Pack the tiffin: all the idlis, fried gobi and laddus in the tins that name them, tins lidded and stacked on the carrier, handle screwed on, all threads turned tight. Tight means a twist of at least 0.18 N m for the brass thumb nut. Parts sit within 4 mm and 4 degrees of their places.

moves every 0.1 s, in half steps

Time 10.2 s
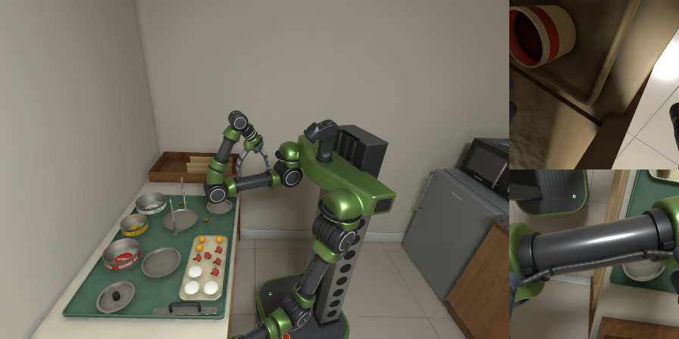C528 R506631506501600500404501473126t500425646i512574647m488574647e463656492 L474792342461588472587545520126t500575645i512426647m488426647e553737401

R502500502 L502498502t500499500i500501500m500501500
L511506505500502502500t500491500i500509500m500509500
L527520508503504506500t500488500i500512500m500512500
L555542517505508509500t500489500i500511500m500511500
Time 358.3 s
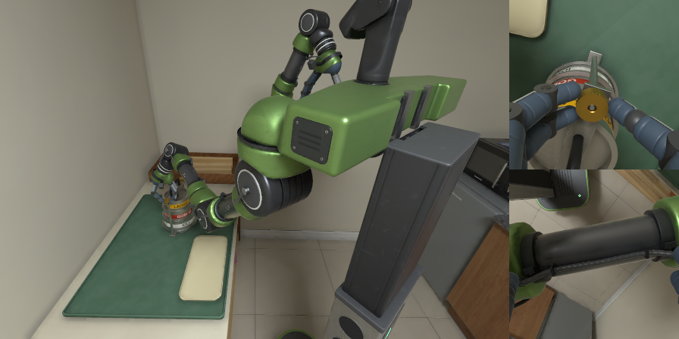C528 R562542460501600499434501575126t500425646i512574647m488574647e530567492 L410659475501600500403501476023t500520645i512480647m488480647e475624411

L499496496498378502500
L501496496498408502500t500501500
hold
hold
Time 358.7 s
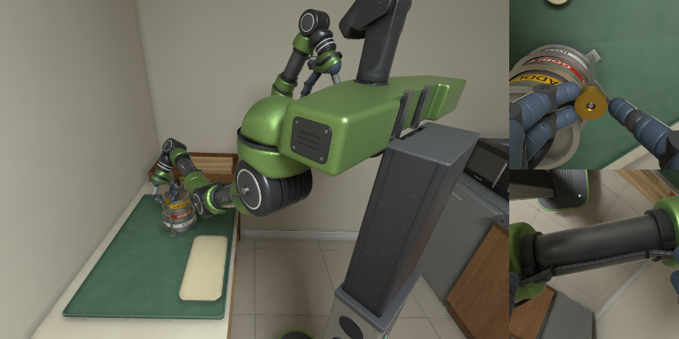C528 R561542460501600499434501575126t500425646i512574647m488574647e530567492 L410659475501600500428500430024t500521645i512480647m488480647e472616417

hold
hold
hold
L502498498500504502500t500496500i500505500m500504500
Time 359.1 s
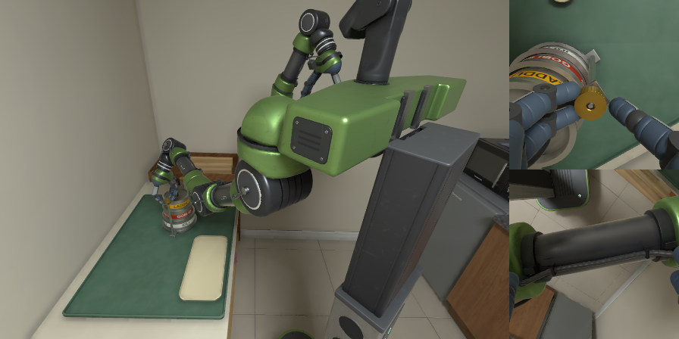C528 R562542460501600500434501575126t500425646i512574647m488574647e530567492 L410659475500600500431500428025t500521645i512480647m488480647e471615417

L502498500500508502500m500505500
L502498500500520502500t500496500i500506500
L502498498500536500500t500500501i500502499m500501499
L500500498500564500500t500497499i500504499m500502499
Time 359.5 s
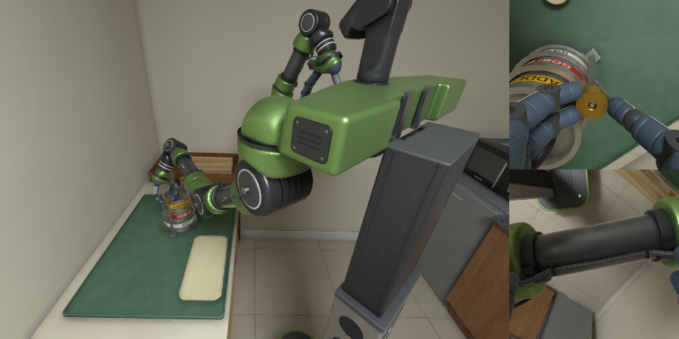C528 R562542460501600499434501575126t500425646i512574647m488574647e530567492 L410659475500600500423500436021t500519646i512482647m488482647e472616417

L500500498500592500500t500493497i500506497m500504498
L500500498500612500500t500490496i500508497m500506498
L502498498502622500500t500492497
L502498500502626502500t500492497m500506498
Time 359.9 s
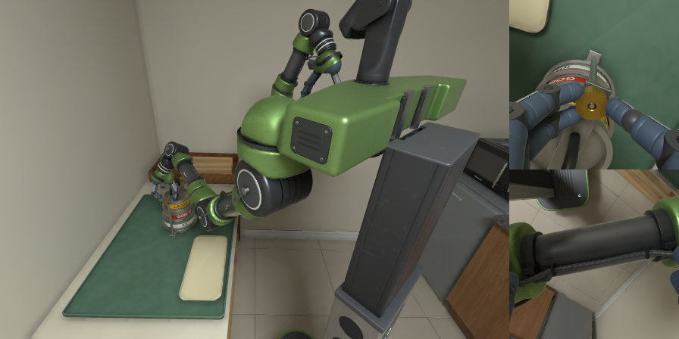C528 R561542460501600499434501575126t500425646i512574647m488574647e530567492 L410659476501600500401501486018t500518645i512483647m488483646e476624411

L502498500502628502500
L502498500500630502500
L502498500500624502500
L500496500502592502500
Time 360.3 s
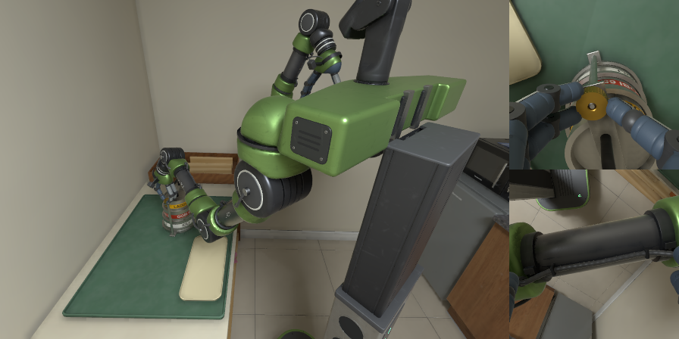C528 R561542460501600499434501575126t500425646i512574647m488574647e530567492 L410659476500600499413501550018t500518645i512483646m488483646e477630404

L500496498502556502500
hold
hold
hold
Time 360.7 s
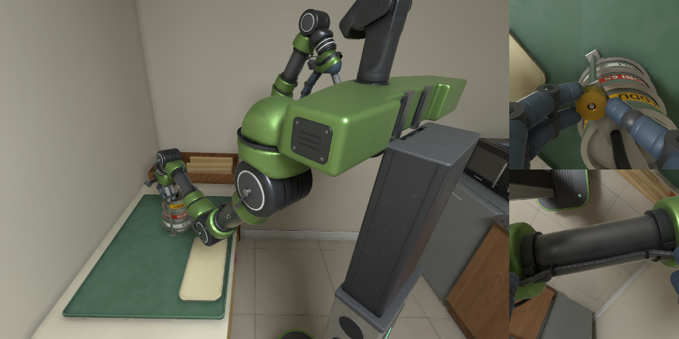C528 R562542460501600499434501575126t500425646i512574647m488574647e530567492 L410659476500600500423500564018t500518645i512483647m488483646e476632402

hold
L502498498500496500500t500494498i500505498m500504499
L502498498500490500500t500498500i500502500m500501500
L502498498500478500500t500501500i500499500m500499500
L502498498500464500500t500502500i500498500m500498500
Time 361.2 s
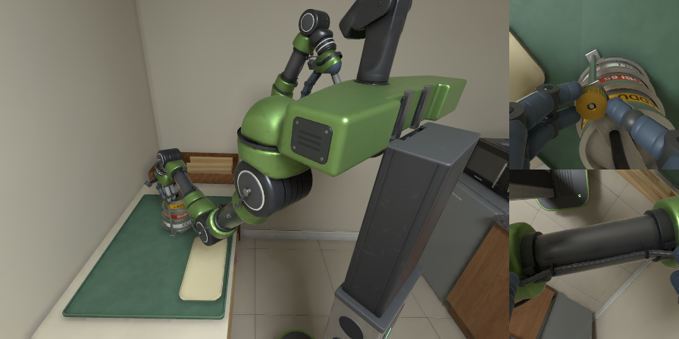C528 R562542460501600499434501575126t500425646i512574647m488574647e530567492 L410659476500600500420500560020t500519645i512482647m488482646e476631402

L502498498500436500500
L502498498500408500500
L502498498500388500500
L502498498500378502500
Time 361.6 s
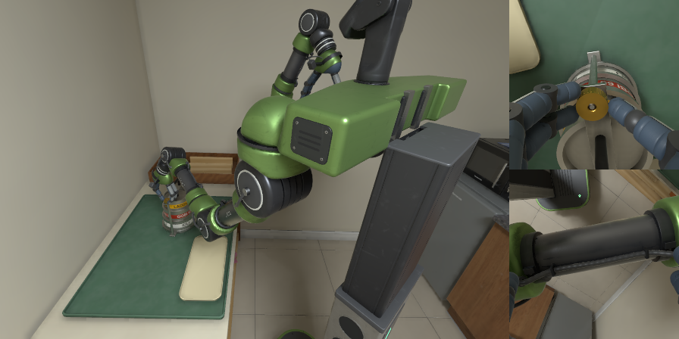C528 R561542460501600500434501575126t500425646i512574647m488574647e530567492 L410659476501600500403501525023t500520645i512480647m488480646e477629405

L501498496500372502500m500501500
L500496498500372502500
L500496498500370502500
L501496496498376502500
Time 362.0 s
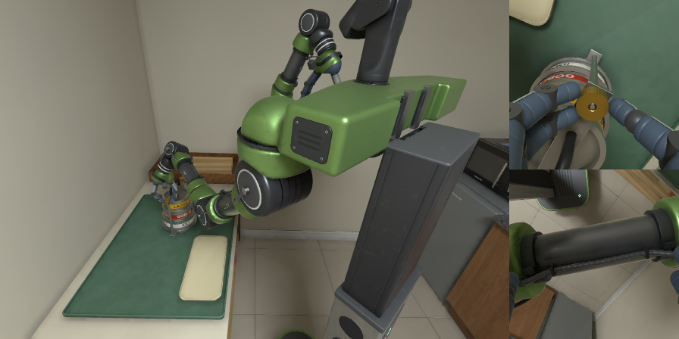C528 R561542460501600499434501575126t500425646i512574647m488574647e530567492 L410659476501600501408501461023t500521645i512480647m488481646e475622412

L501496496498408502500
L501496496498444502500i500499500
hold
hold
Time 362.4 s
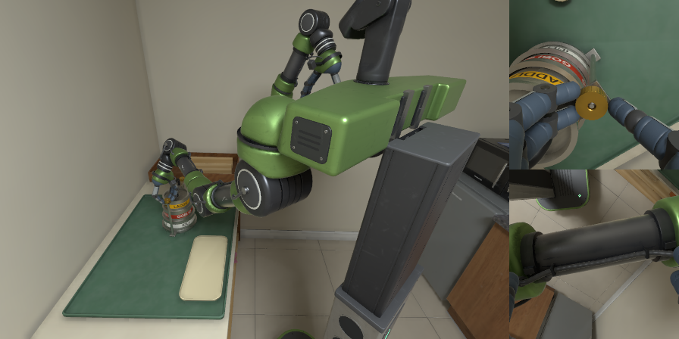C528 R561542460501600499434501575126t500425646i512574647m488574647e530567492 L410659475500600500430500429023t500520645i512480647m488481646e472615417

hold
hold
L502498498500504500500t500497500i500504500
L500498498500510500500t500496500i500505500
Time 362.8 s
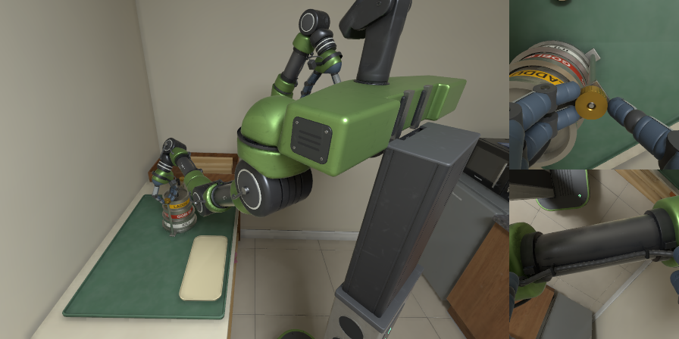C528 R562542460501600499434501575126t500425646i512574647m488574647e530567492 L410659475500600500431500428022t500519645i512480647m488481647e472615417

L500498498500522500500i500505500
L500498498500536500500t500499499i500502499m500502499
L502498498500564500500t500496498i500504498m500505499
L502498498500592500500t500493497i500507497m500507498
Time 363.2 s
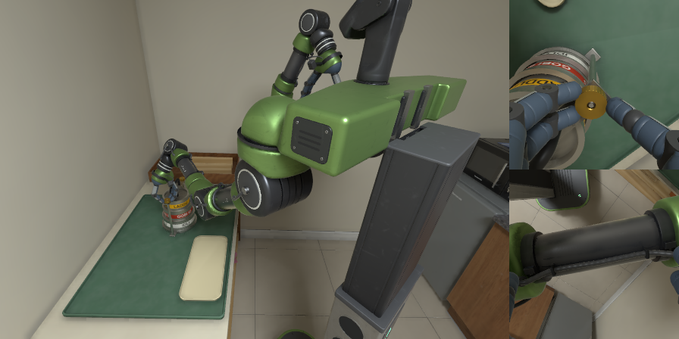C528 R562542460501600499434501575126t500425646i512574647m488574647e530567492 L410659475500600500417500443020t500518645i512481647m488482646e473618416

L502498498500614500500
L502498498500624500500t500494498i500506498m500504499
L502498498500628500500t500493498m500505499
L502498498500628502500
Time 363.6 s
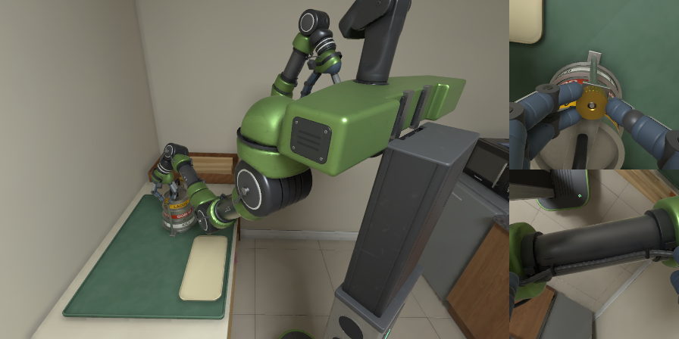C528 R561542460501600499434501575126t500425646i512574647m488574647e530567492 L410659476501600499400501503019t500518645i512482646m488483646e476626409

L502498498502630502500
L502498498502624502500
L500496498502592502500
L500496498502556502500
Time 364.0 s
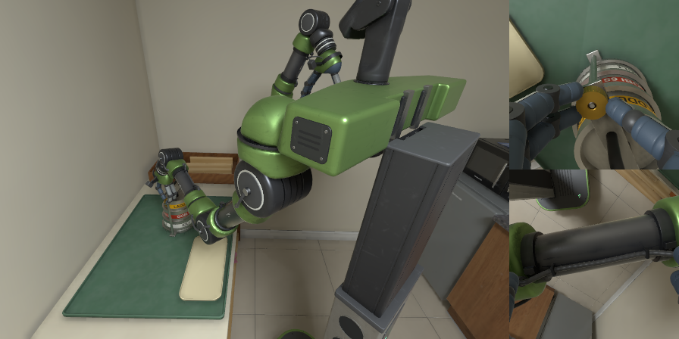C528 R562542460501600499434501575126t500425646i512574647m488574647e530567492 L410659476500600499419500558019t500518645i512483646m488483646e477631403

hold
hold
hold
hold
L499498496500496500500t500495499i500504499m500504499
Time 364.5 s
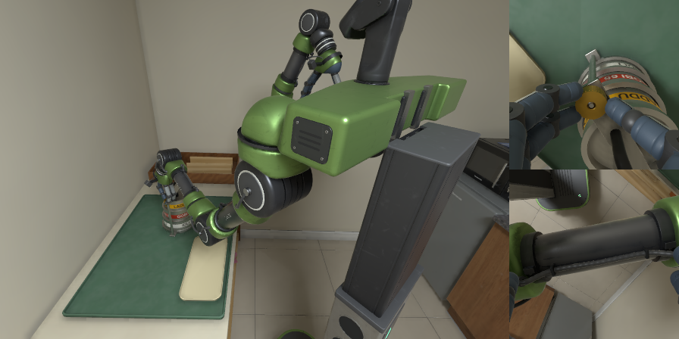C528 R562542460501600499434501575126t500425646i512574647m488574647e530567492 L410659476500600500423500564019t500518645i512482646m488482647e476632402

L501498496500490498500t500498500i500501500m500501500
L501498496500478498500t500501500i500499500m500499500
L501498496500464498500t500502500i500498500m500498500
L501498496500436500500
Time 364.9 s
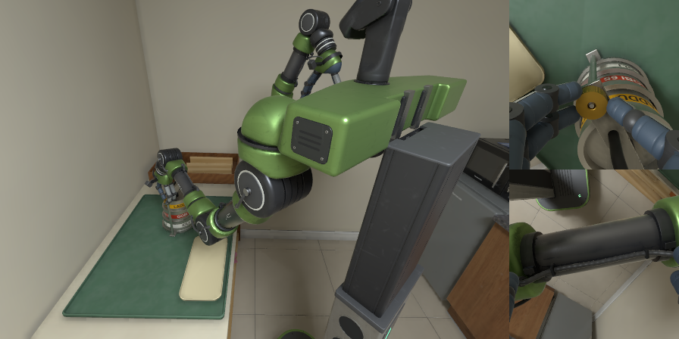C528 R562542460501600499434501575126t500425646i512574647m488574647e530567492 L410659476500600500418500557022t500520645i512481647m488481647e476631402

L499498496500408500500
L501498496500386500500
L500498498500376502500
L502498498498372502500
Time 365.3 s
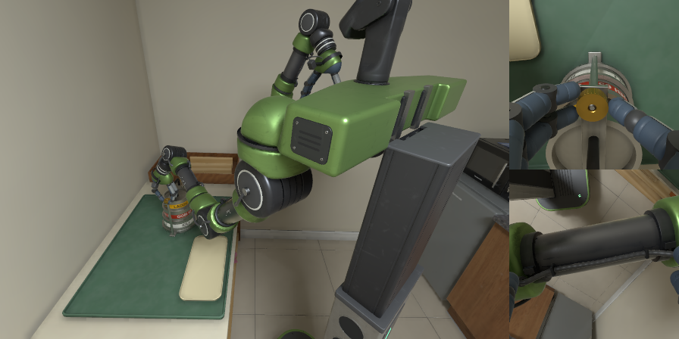C528 R561542460501600500434501575126t500425646i512574647m488574647e530567492 L410659475501600500402501518023t500520645i512480647m488480647e477628407

L500496498498372502500
L502496498498372502500
L501496496498376502500
L501496496498408502500
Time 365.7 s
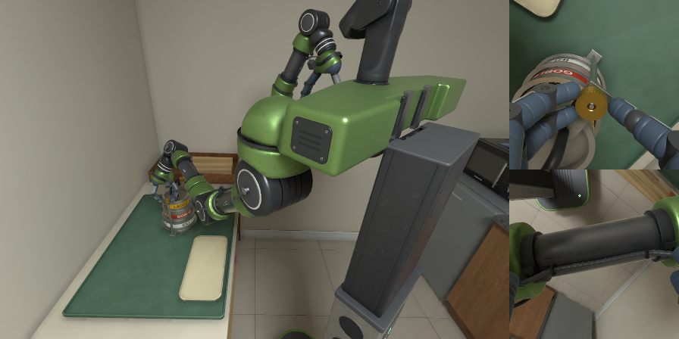C528 R562542460501600499434501575126t500425646i512574647m488574647e530567492 L410659475501600500412501453024t500520645i512480647m488480647e473619414

L501496496498444502500
Lt500501500
hold
hold
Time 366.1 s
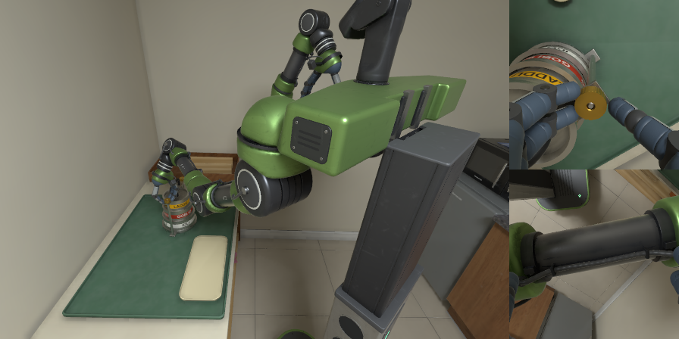C528 R562542460501600499434501575126t500425646i512574647m488574647e530567492 L410659475500600500431500428024t500521645i512480647m488480647e472615417

hold
L500498498500504500500t500496500i500504500m500505500
L500500500502510500500i500505500m500506500
L500500500502522500500t500496500i500505500m500501499
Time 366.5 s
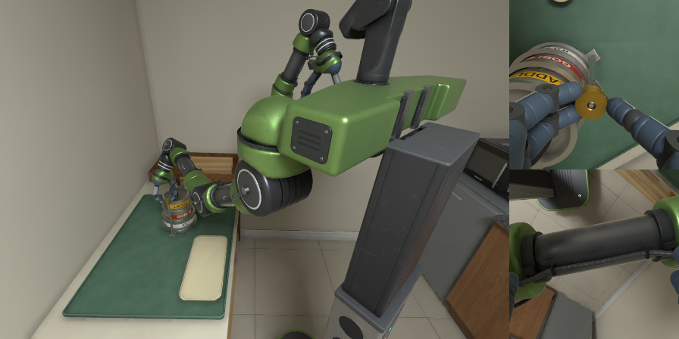C528 R562542460501600499434501575126t500425646i512574647m488574647e530567492 L410659475500600500429500429020t500519645i512482647m488482648e472615417

L502500498502536500500t500499500i500501500m500502499
L500500498500564500500t500496499i500503499m500504499
L500500498500590500500t500493497i500506497m500507498
L500498500500612500500t500494498i500506498m500506499
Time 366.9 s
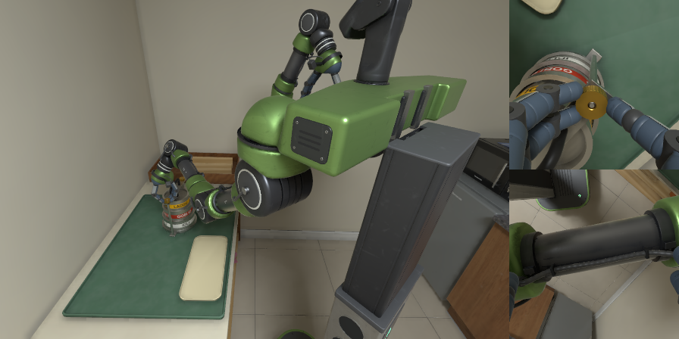C528 R562542460501600499434501575126t500425646i512574647m488574647e530567492 L410659476501600500410501456018t500518645i512482647m488483647e474620414

L502498498500622502500t500494498
L502498498502628502500t500494498i500506498m500505498
L502498498502628502500t500493498
L502498498502630502500t500492497i500507498m500506498
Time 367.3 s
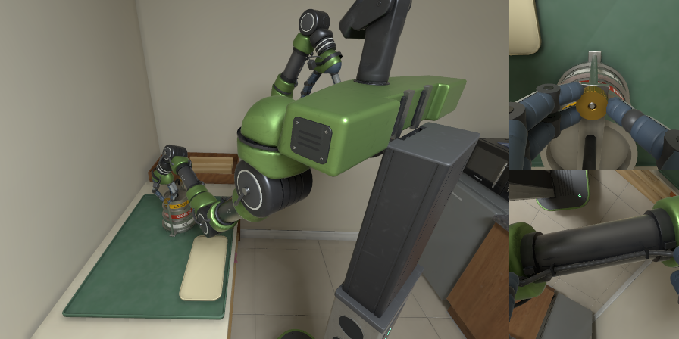C528 R561542460501600499434501575126t500425646i512574647m488574647e530567492 L410659476501600500402501520018t500518645i512483646m488483646e477628407

L502498500502622502500
L500496498502592502500
L500496498502556502500
hold
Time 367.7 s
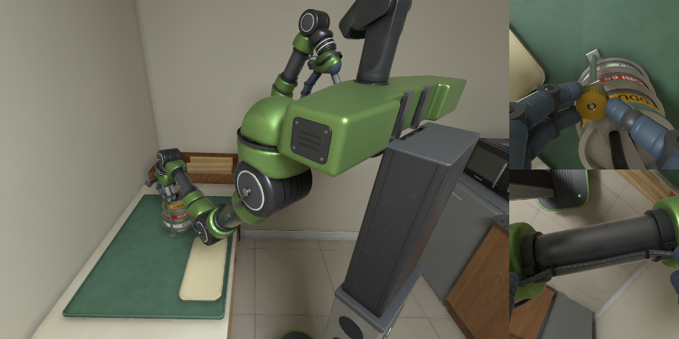C528 R561542460501600499434501575126t500425646i512574647m488574647e530567492 L410659476501600500420500560018t500518645i512483647m488483647e476631402

hold
hold
hold
L502498498500496500500t500494498i500505498m500505499
L502498498500490500500t500498499i500502499m500502499
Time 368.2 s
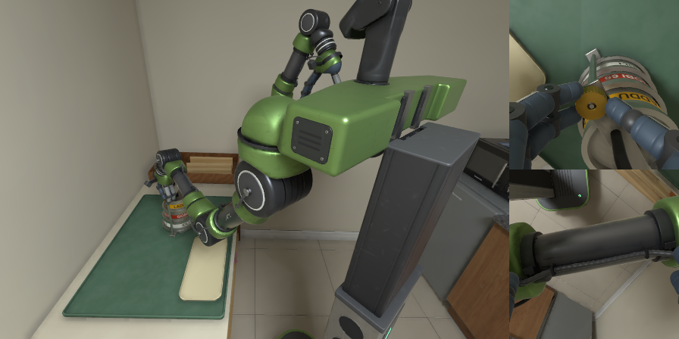C528 R562542460501600499434501575126t500425646i512574647m488574647e530567492 L410659476500600500423500564018t500518645i512482647m488483647e476632401

L502498498500478500500t500501500i500499500m500499500
L500498498500464500500t500502500i500498500m500498500
L501498496500436500500t500502500i500498500m500498500
L501498496500408500500
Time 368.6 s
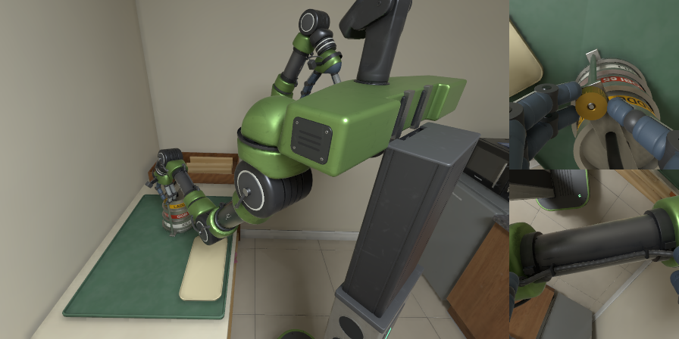C528 R561542460501600500434501575126t500425646i512574647m488574647e530567492 L410659476501600500414500551022t500520645i512481647m488480647e477631403

L501498496500386500500
L500498498498376502500
L500498498498372502500i500499500m500499500
L500496498498372502500
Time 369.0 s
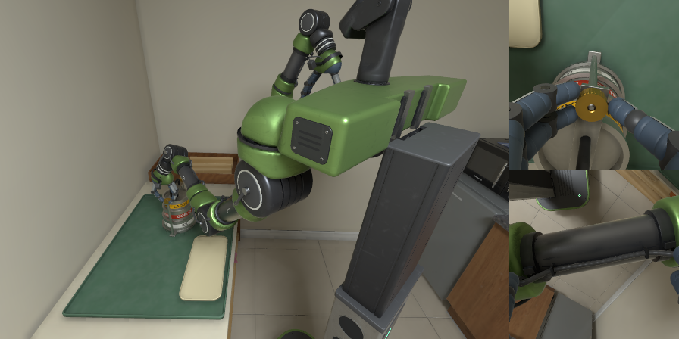C528 R561542460501600500434501575126t500425646i512574647m488574647e530567492 L410659475501600500400501501024t500521645i512480647m488480647e476626409

L502496498498370502500
L501496496498376502500
L501496496498408502500
hold
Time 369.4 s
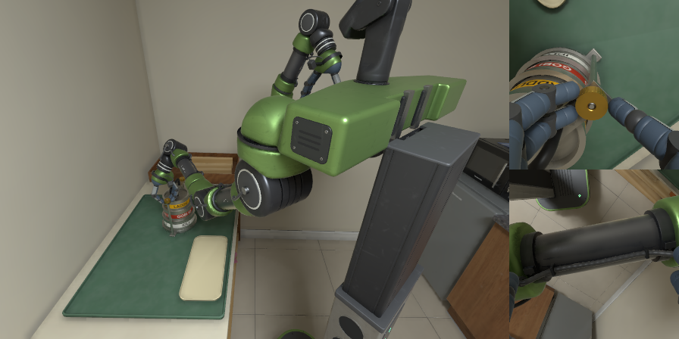C528 R561542460501600499434501575126t500425646i512574647m488574647e530567492 L410659475500600500424500435025t500521645i512479647m488479647e472617416

L501496496500476500500t500501501
hold
hold
hold
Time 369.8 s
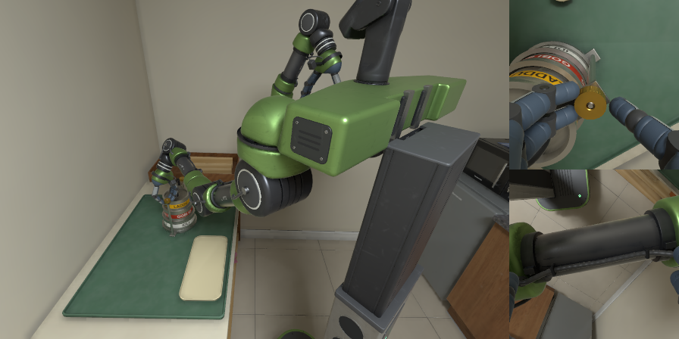C528 R562542460501600500434501575126t500425646i512574647m488574647e530567492 L410659475500600500431500427026t500522646i512479647m488479647e472615417

L502498500500504500500t500495500i500505500m500505500
L502500500500510500500t500494500m500506500
L502500500500522500500t500494500i500506500
L502500498500536500500t500498499i500502499m500502499
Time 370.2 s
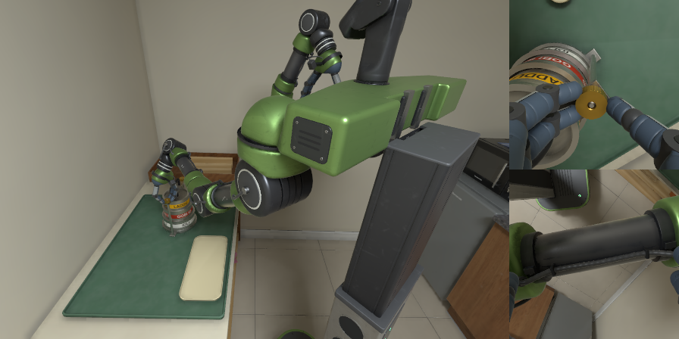C528 R562542460501600499434501575126t500425646i512574647m488574647e530567492 L410659475500600500427500432020t500519647i512481647m488482648e472616417

L502500500500564500500t500495497i500504498m500504498
L502500500500592500500t500491496i500506497m500506497
L502498500500612500500t500490496i500508497m500507497
L502498500500622502500i500507498m500506498
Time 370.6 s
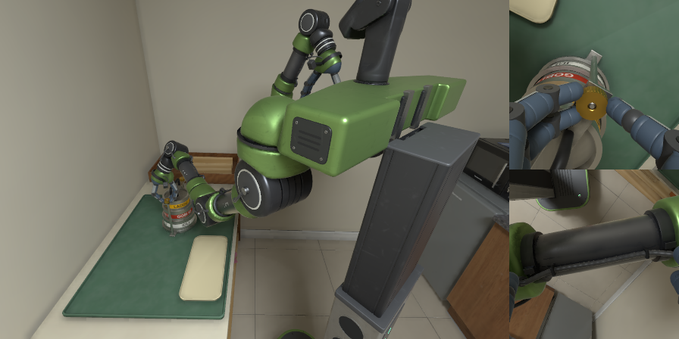C528 R561542460501600499434501575126t500425646i512574647m488574647e530567492 L410659476501600500404501470018t500518645i512482646m488483646e475622413

L502498500502626502500
L502498500502628502500
L502498500502630502500
L502498500502624502500
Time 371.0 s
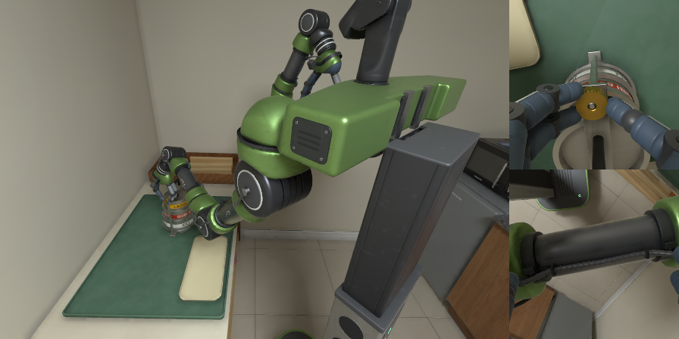C528 R561542460501600499434501575126t500425646i512574647m488574647e530567492 L410659476501600499407501536018t500518645i512483646m488483646e477629405

L502496500502592502500
hold
L502496498502524502500
hold
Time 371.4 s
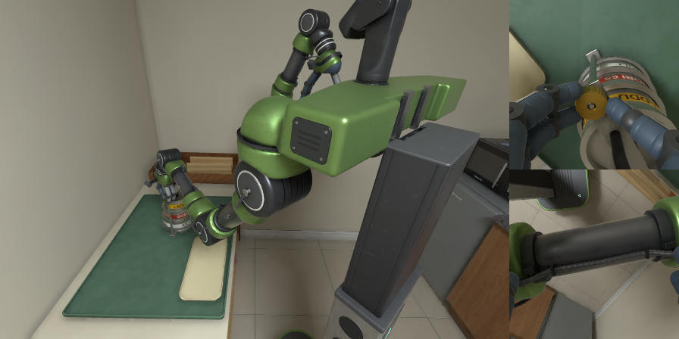C528 R561542460501600499434501575126t500425646i512574647m488574647e530567492 L410659476500600500422500563018t500518645i512482646m488483646e476631402

L502498498
hold
Lt500493498i500505499m500505499
L502498498500496500500t500498500i500502500m500502500
L502498498500492500500t500501500i500499500m500499500
L502498498500480500500t500502500i500498500m500498500
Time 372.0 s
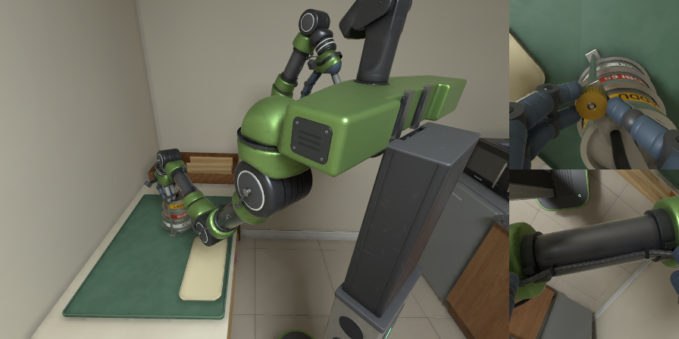C528 R562542460501600500434501575126t500425646i512574647m488574647e530567492 L410659476500600500422500562020t500519646i512482647m488482647e476632402

L502498498500464500500
L502498498500436500500
L502498498500408500500t500501500
L502498498500388500500
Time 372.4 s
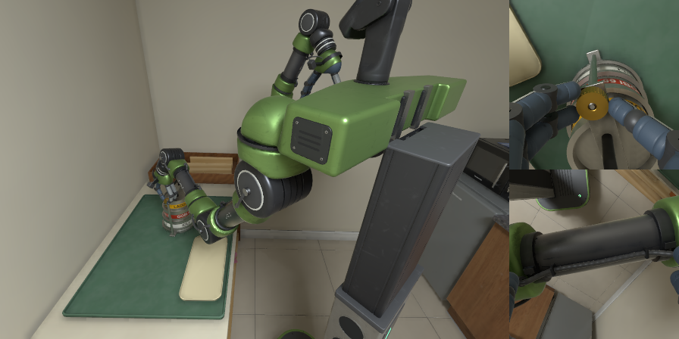C528 R561542460501600500434501575126t500425646i512574647m488574647e530567492 L410659476501600500408501540023t500521646i512480647m488481647e477631404

L502496498498376500500
L499498496498372502500
L500496498498372502500
L500496498498372502500
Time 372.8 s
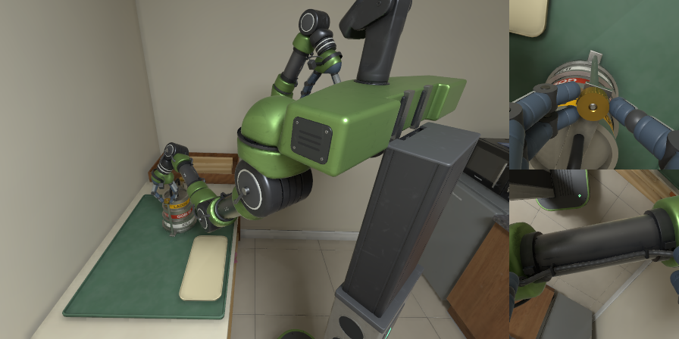C528 R562542460501600500434501575126t500425646i512574647m488574647e530567492 L410659476501600500401501485024t500521646i512480647m488481647e476624411

L501496496498378502500
L501496496498408502500m500499500
L501496496498444502500
hold
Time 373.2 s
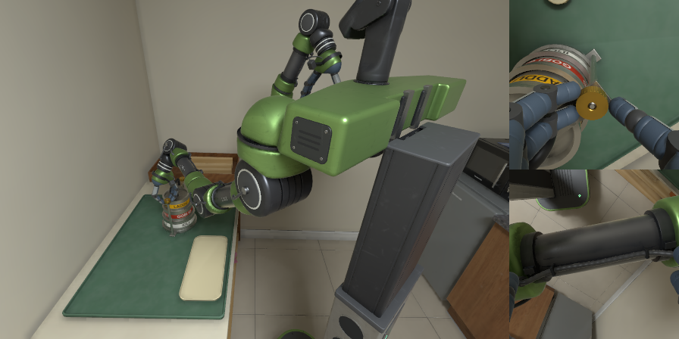C528 R561542460501600499434501575126t500425646i512574647m488574647e530567492 L410659475500600500428500430024t500521646i512480647m488480647e472616417

hold
hold
hold
L502498498502504500500t500495500i500505500m500505500
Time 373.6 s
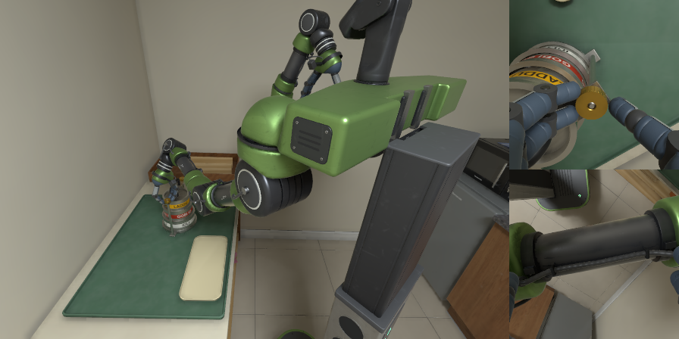C528 R562542460501600500434501575126t500425646i512574647m488574647e530567492 L410659475500600500431500427024t500521646i512480647m488480647e472615417

L502500498502510500500i500506500m500506500
L501500496502520500500t500495500
L500500498500536500500t500497499i500502499m500502499
L500500498500564500500t500494498i500504498m500504498
